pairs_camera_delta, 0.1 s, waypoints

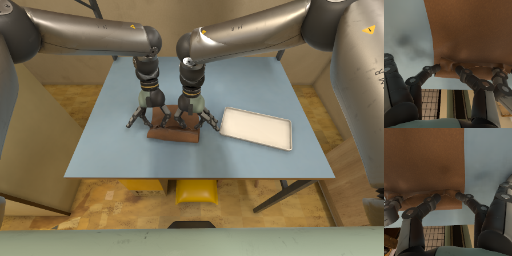R -6 -10 670, -3 71 71, 100 5 -1, 29, tips 0 -24 145, 23 99 132, 0 23 147, -23 102 129. L -138 -15 673, 2 82 58, 100 0 -3, 29, tips 0 24 145, 23 -101 131, 0 -22 147, -23 -100 132. Base. Camera 577, 0 -57 -82

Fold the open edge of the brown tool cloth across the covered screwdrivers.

R: position x=+0 y=+0 z=+0 thumb thumb_x=+0 thumb_y=+0 thumb_z=+0 index index_x=+0 index_y=+4 index_z=-4 middle middle_x=+0 middle_y=+0 middle_z=+0 ring ring_x=+0 ring_y=+0 ring_z=+0 | L: position x=+0 y=+0 z=+0 rotation rx=+0.4 ry=+0.4 rz=+0.3 grip=-1 thumb thumb_x=+0 thumb_y=+0 thumb_z=+0 index index_x=+0 index_y=-2 index_z=-2 ring ring_x=+0 ring_y=-2 ring_z=-2 | base forward=+0 left=+1 turn_left=+0.0
